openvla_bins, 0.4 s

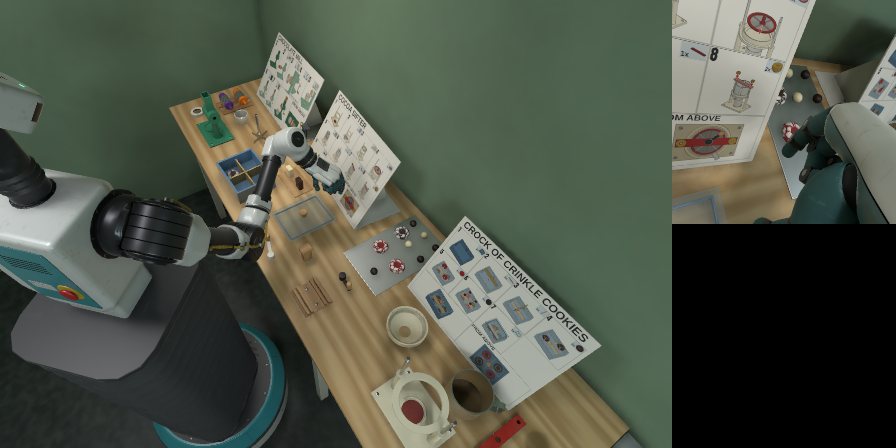R -22 -111 1206, 0 59 81, 98 15 -12, 39, tips 15 10 124, 15 84 126, 6 44 74, -10 40 66, -22 39 59. Base. Camera 1072, 0 -60 -80

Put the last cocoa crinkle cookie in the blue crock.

183 136 107 128 93 83 103 128 128 128 128 128 128 128 128 128 128 128 128 128 128 128 128 128 128
